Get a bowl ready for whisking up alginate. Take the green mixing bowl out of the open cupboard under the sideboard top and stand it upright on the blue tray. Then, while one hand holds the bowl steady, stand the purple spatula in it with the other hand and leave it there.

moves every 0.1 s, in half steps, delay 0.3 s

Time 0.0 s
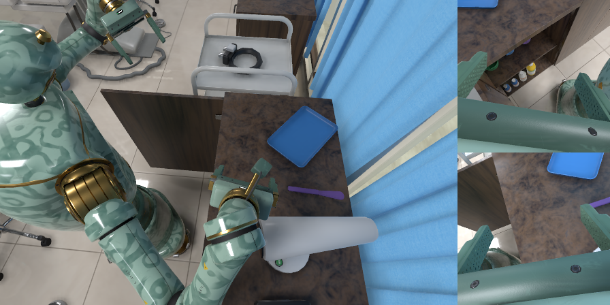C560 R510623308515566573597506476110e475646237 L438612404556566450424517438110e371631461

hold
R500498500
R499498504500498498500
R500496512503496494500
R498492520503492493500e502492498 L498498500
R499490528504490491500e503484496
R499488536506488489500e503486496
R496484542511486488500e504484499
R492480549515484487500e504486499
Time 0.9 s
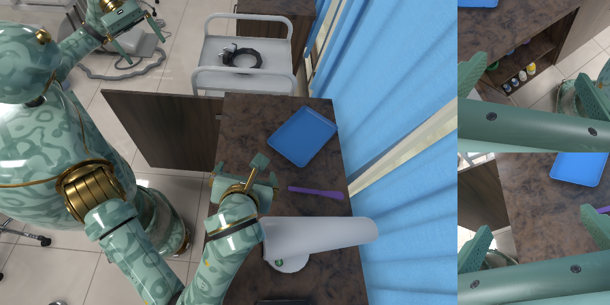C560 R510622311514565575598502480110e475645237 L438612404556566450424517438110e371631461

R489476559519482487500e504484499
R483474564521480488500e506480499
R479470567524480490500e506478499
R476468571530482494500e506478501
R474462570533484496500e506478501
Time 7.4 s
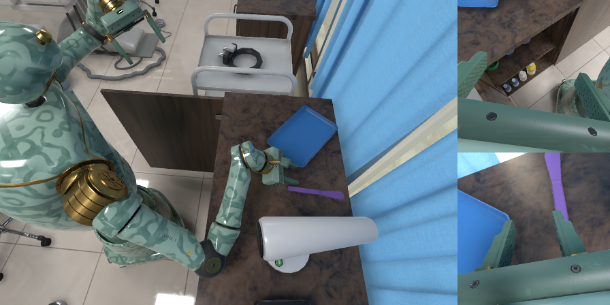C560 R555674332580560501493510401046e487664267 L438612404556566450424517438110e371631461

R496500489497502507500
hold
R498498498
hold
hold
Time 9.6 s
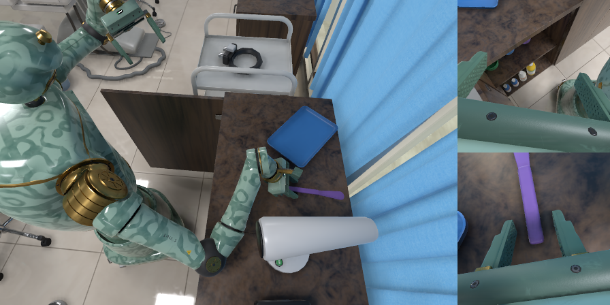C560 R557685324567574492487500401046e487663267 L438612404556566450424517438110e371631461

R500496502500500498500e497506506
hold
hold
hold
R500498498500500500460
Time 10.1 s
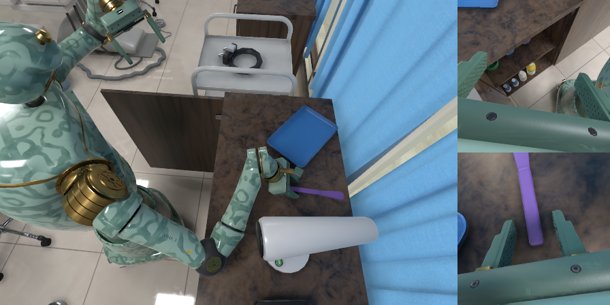C560 R558684324567574491487500401046e487664268 L438612404556566450424517438110e371631461

R500498498500500500460
R498498500500500500460
hold
R498496500
R494486501
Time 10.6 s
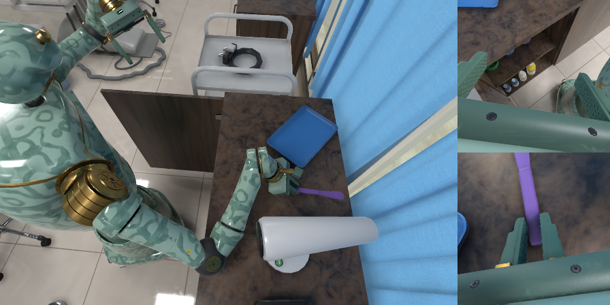C560 R558684324567574491487500401017e487664268 L438612404556566450424517438110e371631461

R487470504
R483460505
R483456505
R487464504498500500500
R491478502
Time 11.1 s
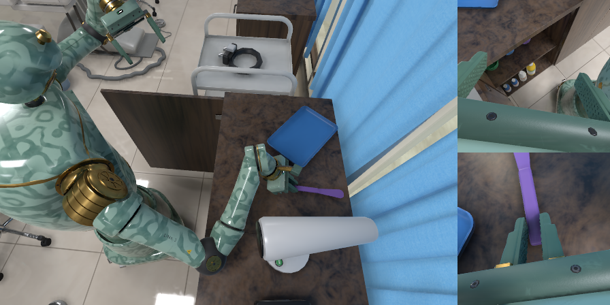C560 R556680325567574492487501401017e487664268 L438612404556566450424517438110e371631461

R494490501
hold
hold
hold
R490494522500496502500
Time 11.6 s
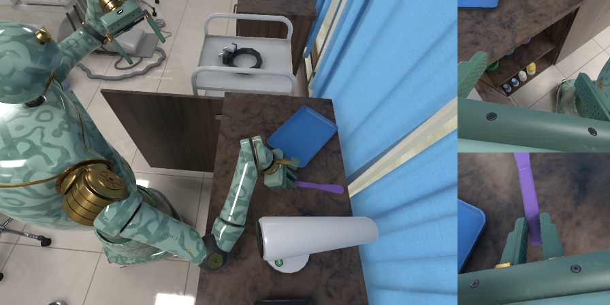C560 R553673326567574491487500401017e489663270 L438612404556566450424517438110e371631461

R480488549500492502500
R470482572500486502500
R462478588501484504500
R459476596501482504500e506512585
R459476596499482504500
R457476596499482504500
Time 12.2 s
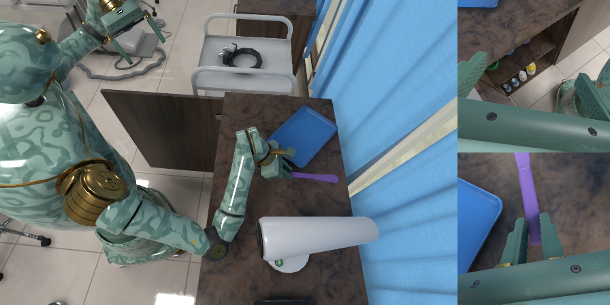C560 R549671335567574495493499400017e490664277 L438612404556566450424517438110e371631461

R457476596501482504500
R457478594502482502500
R457480596502480502500
R453484595500480502500
R449488592500480502500e484490570
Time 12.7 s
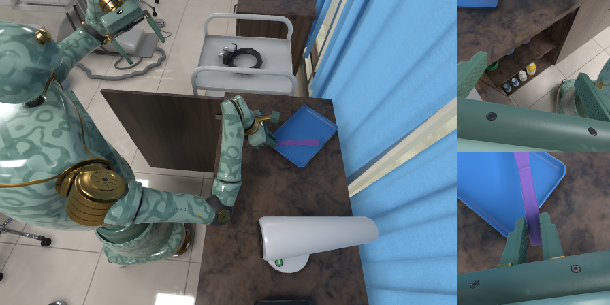C560 R537664362563577506510499401017e492665301 L438612404556566450424517438110e371631461

R446498589502480500500
R441512582504480499500
R440538558505484495500
R441562531503488493500
R452576515503490493500
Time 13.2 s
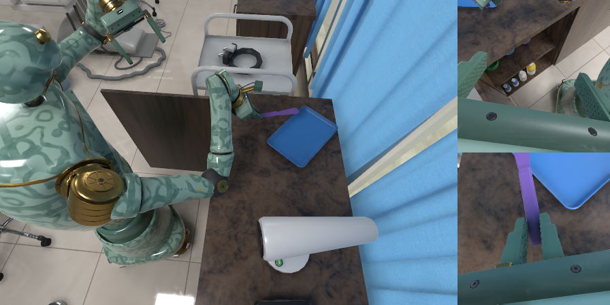C560 R524661388560578517528499404017e488661320 L438612405556566450424517438110e371631461

R470574506503494494500
R485560501
R494544499
R498528498
R500516498
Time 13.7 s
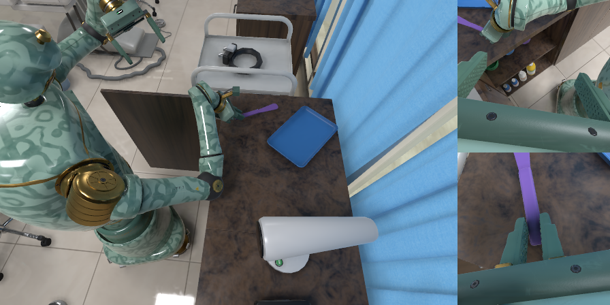C560 R511677398562574526538500408017e484669318 L438612404556566450424517438110e371631461

hold
hold
hold
R500504500
R500500502500500502520
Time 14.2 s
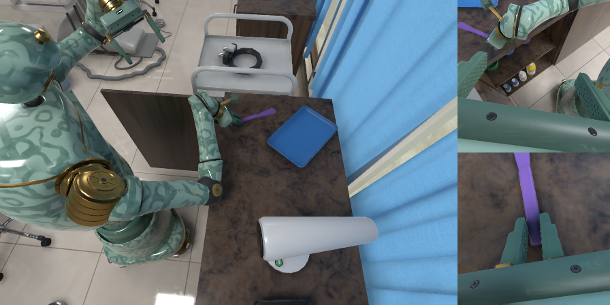C560 R510684398563573526539500408017e484670316 L438612404556566450424517438110e371631461

hold
hold
hold
R498494500
R495476503
R490456510
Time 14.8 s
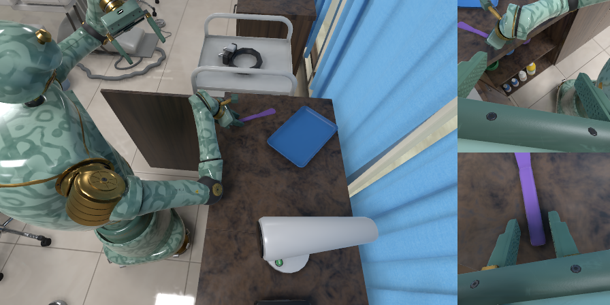C560 R510684398562574526539500408037e484670316 L438612405556566450424517438110e371631461

R484438521498498498500
R481428533499494496500
R481434557498486489500
R481448578497480483500
R482456592496478479500
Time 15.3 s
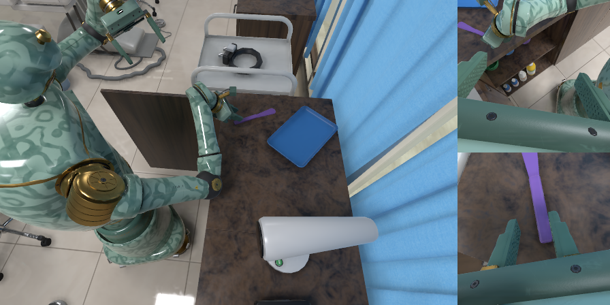C560 R508675401562574526539500408037e483668322 L438612404556566450424517438110e371631461

R479464596496474477500
R470474592501474474500
R457490583503478472500
R444518558509488473500
R431544531515496476500
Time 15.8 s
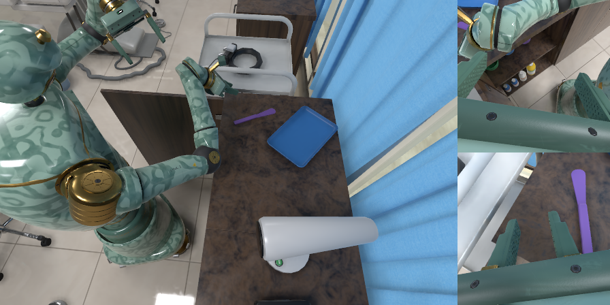C560 R503661422568564535554489417037e482655337 L438612405556566450424517438110e371631461

R428562502518504481500
R434570481519510485500
R436572471518512489500
R439572466518514491500
R442572464518514491500
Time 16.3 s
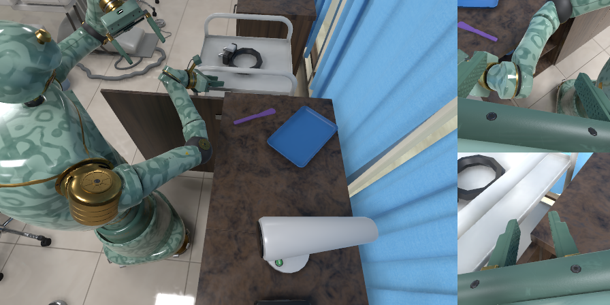C560 R487668435577544546557483420037e474658344 L438612405556566450424517438110e371631461

R442572462518514491500
R446566465516514493500
R451558470514512492500
R465542479511508494500
R478524486507506497500
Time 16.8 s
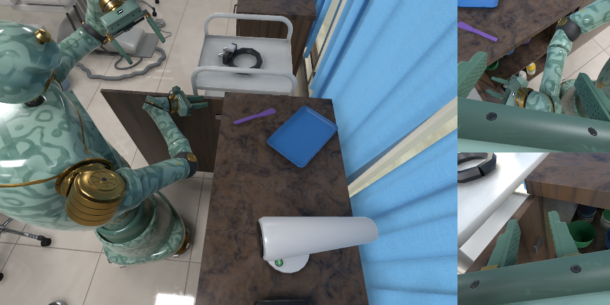C560 R471688426586529542545494411037e460676340 L438612405556566450424517438110e371631461

R489510494
hold
hold
hold
hold
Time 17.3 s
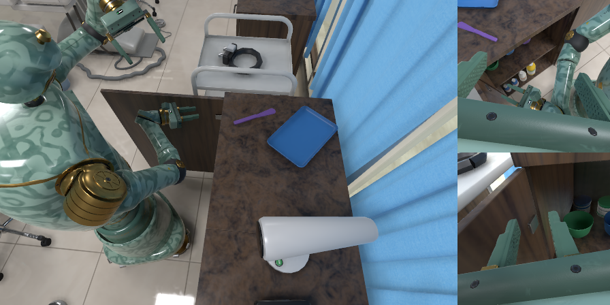C560 R462698421590522538538501408037e450682338 L438612404556566450424517438110e371631461

R500500498
R502500498
R502500498
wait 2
R500500500
R500508500e500510500 L500506500e495502505
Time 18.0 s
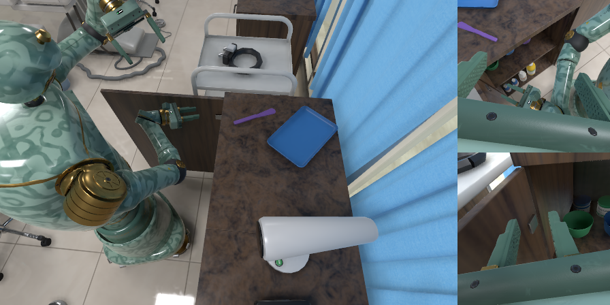C560 R463698421590522538539500408037e451682337 L438612405556566450424517438110e371631461

R500520500e493530495 L502518500e490506510
R500532500e487548491 L502532500e489516512
R498540500e487556491 L502540500e491526515
R498550498500500500500e485562491 L500550500e491536515
R500552500e487560491 L500550500e493538515
R500544500500500500500e493556495 L500542500e500536512
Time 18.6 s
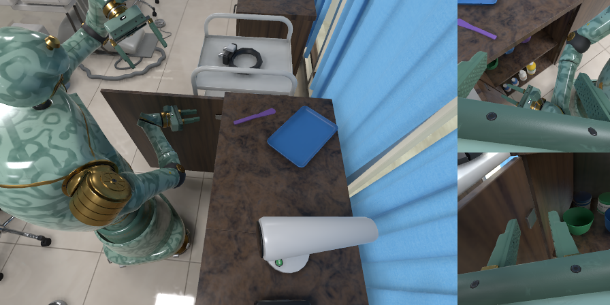C560 R463704421590522538538500408037e449688337 L438618405556566450424517438110e369633463

R498540498e495554495 L500540500500500502500e504536513
R498540498e495552495 L500540500e506536511
R500536500e494552497 L500536500e506536511
R500536500500500500500e494552497 L498536500e506536511
R498538500e494552497 L498538498e506538513
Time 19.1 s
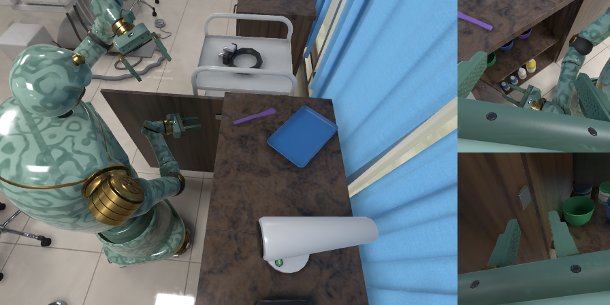C560 R463717421590523537538500408037e446704335 L439631405555567450424516438110e369643467

R498542500e494552497 L500540498e506538513
R500540500e494552497 L500540498e506538513
R500538500e493552497 L498538498e508538514
R498538500e493552497 L498538498e508538514
R498536498e491552496 L498538498e508536514
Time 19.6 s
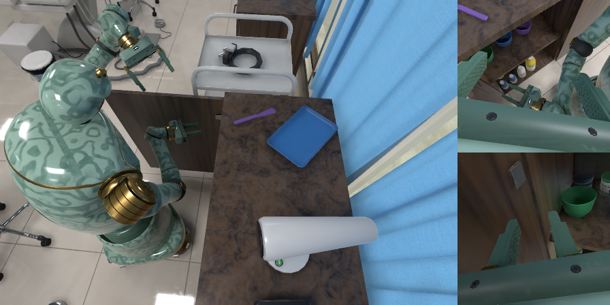C560 R463729421590523537538500408037e445719334 L439642405555567450424516438110e370653470

R500536498e487552493 L498536498e508534514
R498528500500500498500e487550495 L496530497500500498500e510530512
R498516500e487540495 L496518497e510520510
Re485522493 L496506497e503506505
L497498495
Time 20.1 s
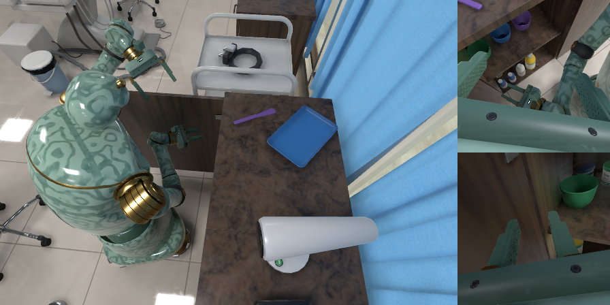C560 R463739421590523537538501408037e442733333 L439653405555567450424517438110e373662474

hold
L500502500
hold
R503500496
R519504485503502507500
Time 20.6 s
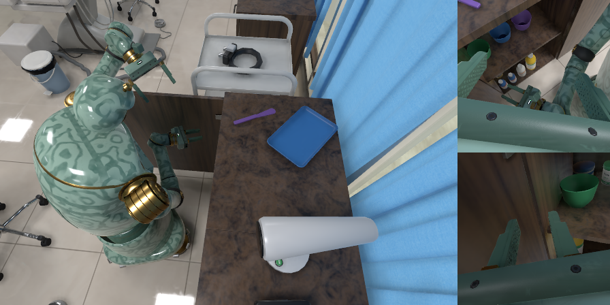C560 R463740421590522537538501408037e439738333 L438654404556566450424517438110e374664475

R542510474506506513500
R565514458506510522500
R582518447507512528500
R589520442508514530500
R591520442508516530500
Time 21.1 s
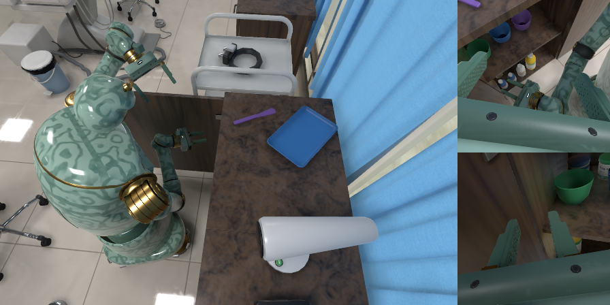C560 R469742417589528535535505407037e441739330 L438654405556566450424517438110e374665475

R592520447506516530500
R591522451506516532500
R592524457506518530500
R594526467502522529500
R597530484499526526500e535486539
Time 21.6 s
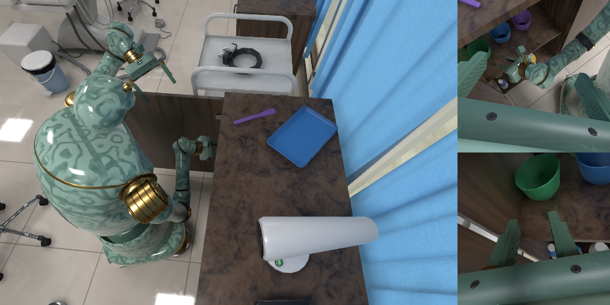C560 R495748402581552527519520404037e448742318 L438654404556566450424517438110e374665475

R593532502497528524500
R584532518494528519500
R572530528493524517500
R552522524494518511500
R532512514497512506500
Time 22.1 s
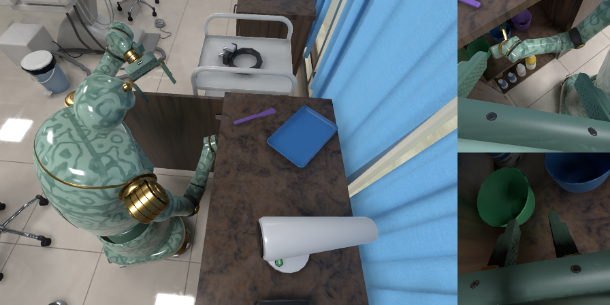C560 R521756397570571510491522403037e457739324 L438654404556566450424517438110e374665475

R515504507
hold
R498498502500500500500
R498498500
R500500500
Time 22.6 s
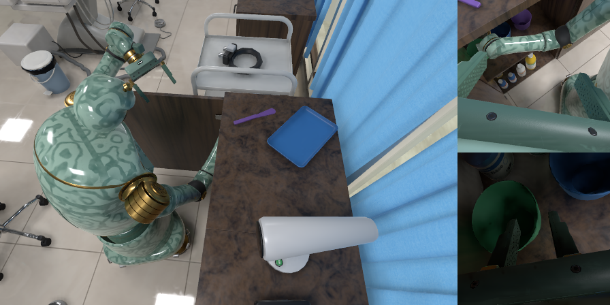C560 R532761402565576498477517404037e464731338 L438654404556566450424517438110e374665475

R507512497
R515524497
R523536498498500500500
R527544497
R525546495
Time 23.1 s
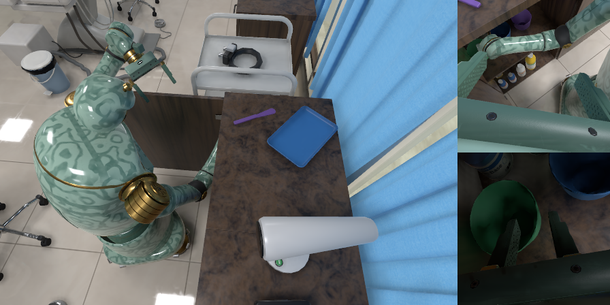C560 R533763402564576498477517404037e465731338 L438654405556566450424517438110e374665475

R525542495
R519534498
R513522498
R507510497
R500502498500500502500
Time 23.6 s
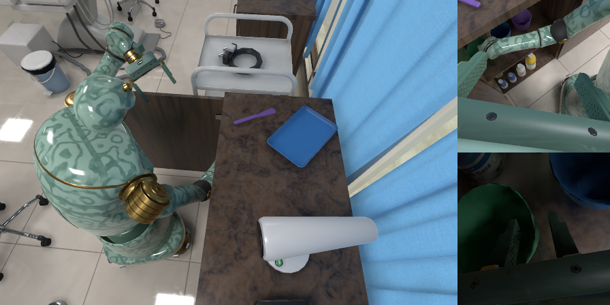C560 R540775401565576497477516404037e471729338 L438654404556566450424517438110e374665475

hold
R500498500
R500498498500500500463
hold
hold
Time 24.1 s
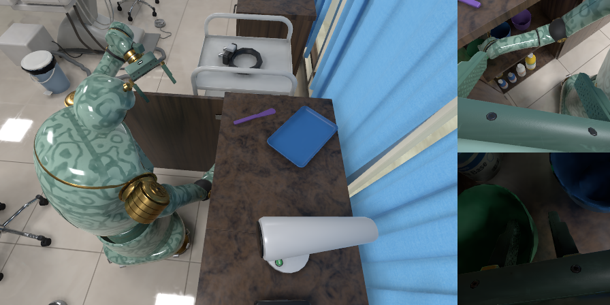C560 R541777401564577497477516404037e472728338 L438654405556566450424517438110e374665475

hold
R498500498
R493488495500500500500
R489472492500500498500
R489464494502500498500
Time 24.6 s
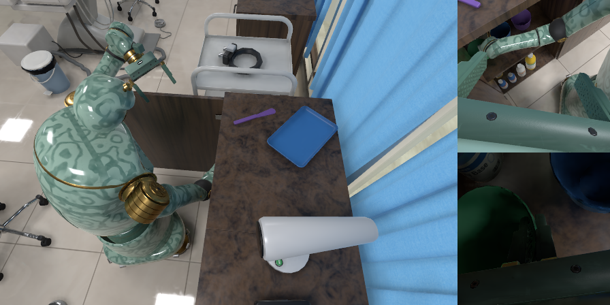C560 R541777401564577497477516404007e472728338 L438654404556566450424517438110e374665475

R489470494
R493482495
hold
R500498500
hold
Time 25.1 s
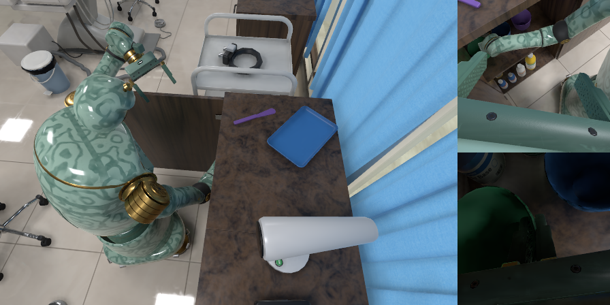C560 R539771399564577498477517404007e469731336 L438654404556566450424517438110e374665475

hold
hold
hold
R498496500
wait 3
R480490498500494498500
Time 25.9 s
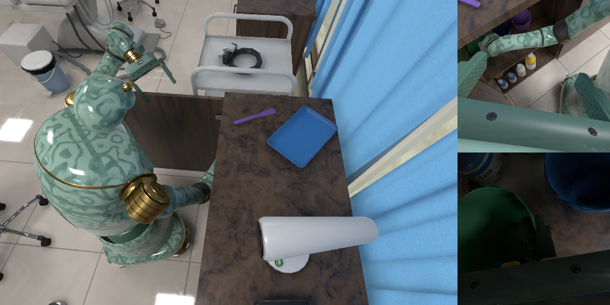C560 R539770399564577498477517404007e469731336 L438654405556566450424517438110e374665475

R458480498500488498500
R435468498499480496500
R419460496499474496500
R411458497499474496500
R411458497497474495500
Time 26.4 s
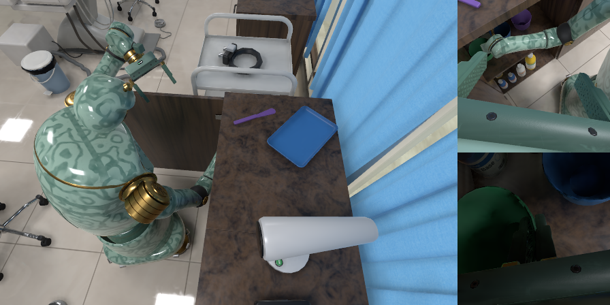C560 R532767399565576502483517403007e466733333 L438654404556566450424517438110e374665475

R411460497497472495500
R409460497499472496500
R409458497499474496500
R409458498497474495500
R409458498497472495500
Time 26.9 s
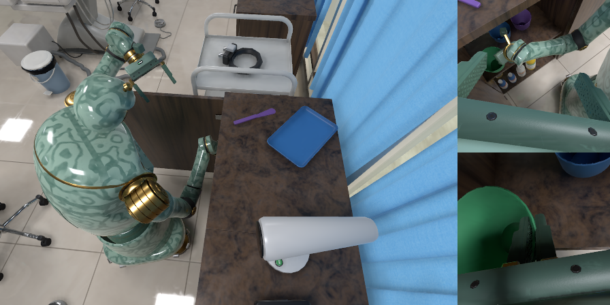C560 R508756398566573518510516402007e453740323 L438654405556566450424517438110e374665475

R409458497499472496500
R417462496499476496500
R429468498498480498500
R449476500500484500500
R467486500500490500500
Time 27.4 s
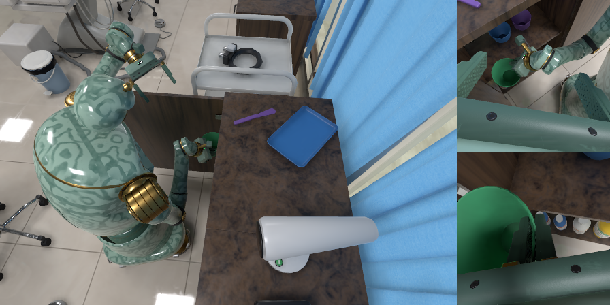C560 R483745396562571534535513407007e442743316 L438654404556566450424517438110e374665475

R484494499
hold
hold
R500498500
R500496500
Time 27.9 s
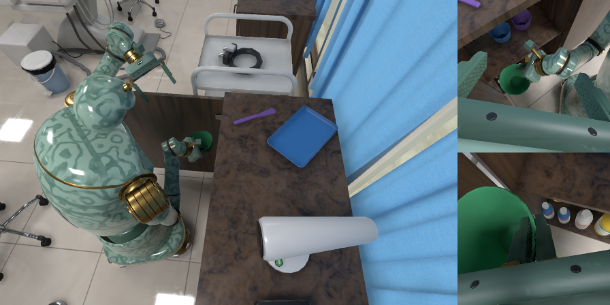C560 R473741396559570539544512411007e437743314 L438654404556566450424517438110e374665475

R500490500e504494499 L496492497e494490499
R498476500502500498500e500480498 L496478497502500498500e487474495
R498462498e493466497 L497464495e482460490
R498454498e486458499 L495454495e482452488
R498446500e485454505 L496446497e484448487
R498448500e487454504 L498448500e484450487
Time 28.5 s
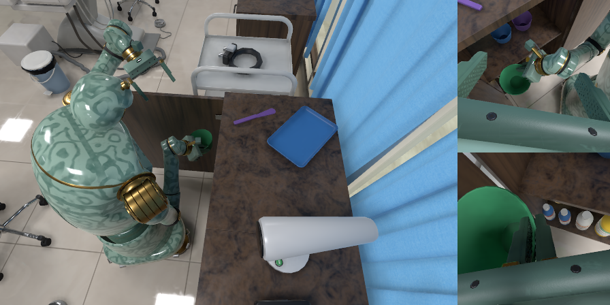C560 R473737396560570539544512411007e437741315 L438651404556566451424518438110e373662475

R500452498e490454500 L500452500e484452489
R500456498e494456497 L500456498e484456489
R500458500e496456497 L500458498e484458489
R498460500e497456495 L500460500e484458489
R498458500e494456497 L500458500e486458489
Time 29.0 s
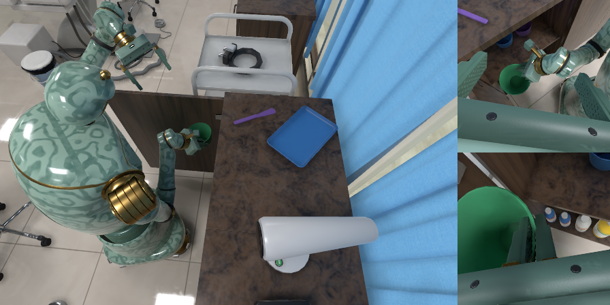C560 R473723396560570539544512411007e434728315 L437637404556566450424518438110e368648471

R498458500e496456497 L500458500e486458489
R498460498e496456497 L500460500e486458489
R500460498e494456497 L500460500e486458489
R500460500e496456497 L500460500500500500500e488458489
R500468500e499458494 L502468500e485464491
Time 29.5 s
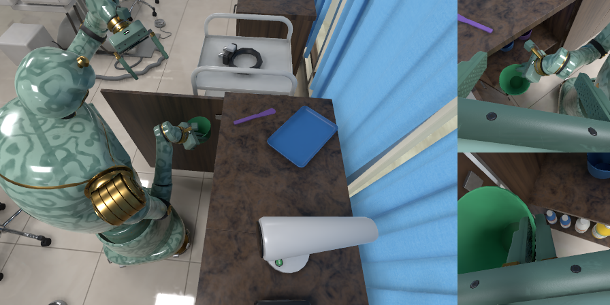C560 R473712396560570539544512411007e432716315 L437625404556566450424518438110e364635468

R500480498e500464490 L502480502e487474493
R500492500500500502500e499482494 L502492502e493488497
Le498498500
R500498500
hold
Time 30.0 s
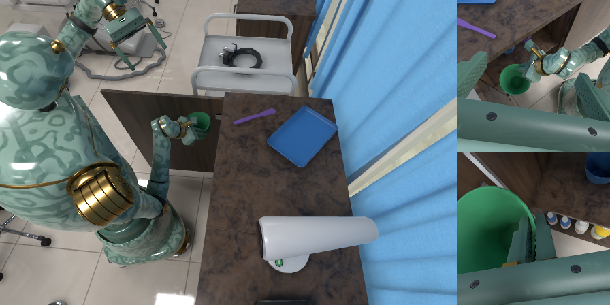C560 R473704396560570539544512411007e432704313 L438617404556566450424518438110e361625465

L498496498500500500500
R500494500500498500500
R508480512500492500500
R515460527500484502500
R525438541499476504500
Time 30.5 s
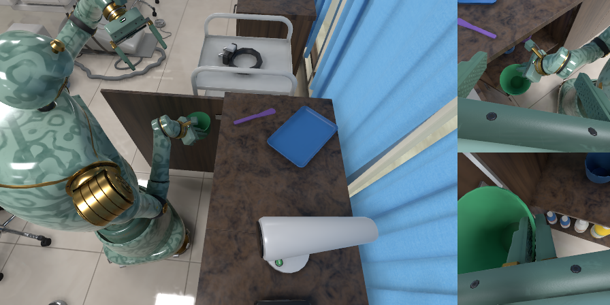C560 R473704396559570539545512411007e432704313 L438618404556566450424518438110e361625465

R531424551499470506500
R534418558499466506500
R534418556501466506500e560452569 L501498496
R534418554501468506500e580444558 L510496478497494506500
R539418550501468504500e585438553 L521496455496488511500
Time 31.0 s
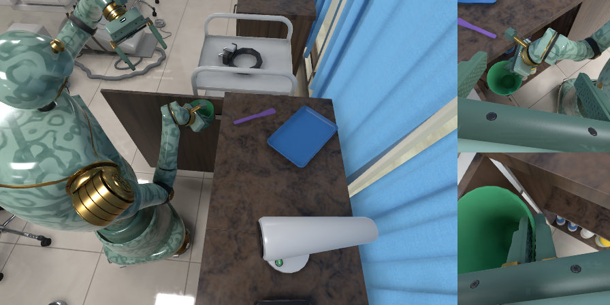C560 R479690406547573549562512422007e437700325 L438618404556566450424518438110e361625465

R548420544501472504500e590432542 L534494431497480518500
R558422536499478504500e581426536 L543490417496476522500
R571430524499488504500 L547490407494474521500
R579440513501496504500 L544492409494472521500
R590452499502506502500 L544492411494472521500
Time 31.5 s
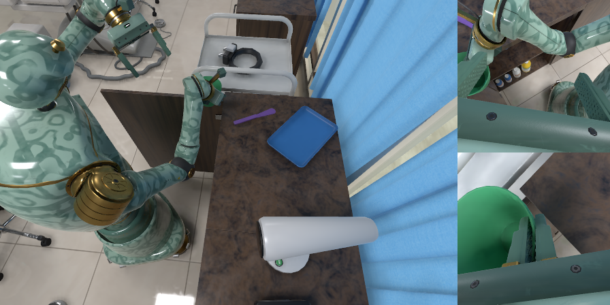C560 R490668421528576559581514444007e458684341 L444617393554571455430508429110e371620463

R599464485500516500500 L547496415494472519496
R603480471500524498500 L549504426497472518500
R605490461500530498500 L550512441497468516494
R601498452500530498500 L553522457498466510500
R598502446501528496500e532490472 L554532474499466506491
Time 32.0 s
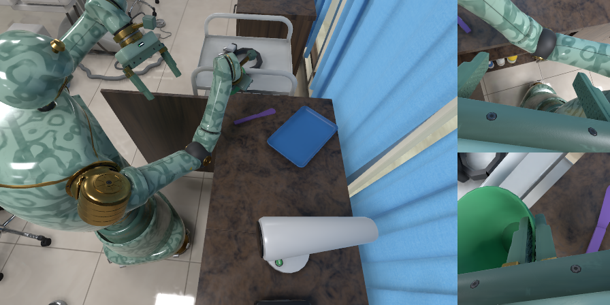C560 R514655422528577557579515441007e474666346 L457616370549580465451492413106e396605447

R593504439501524496500e528494469 L556542493499466504500
R586506433500518498500 L557550509502466500490
R577508427 L554558525505464497500
R568508422500500500500 L554564539507464495489
R559510416500494500500 L553570551508466491500
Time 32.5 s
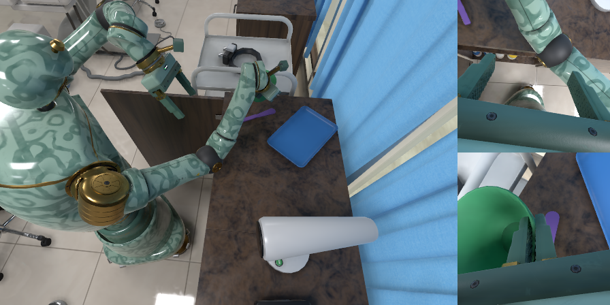C560 R541655408541576550564515424007e484661339 L472625362551584480482488402081e408600433

R552510412502488500500 L552572559508468489488
R546510411502482500500e523506445 L549574563510468490500e512538502
R540512410500478502500e520502449 L547572562510466492491
R535512417500480502500e520496451 L544566557508468491500
R531508427502482502500e517492456 L539560550508472491497
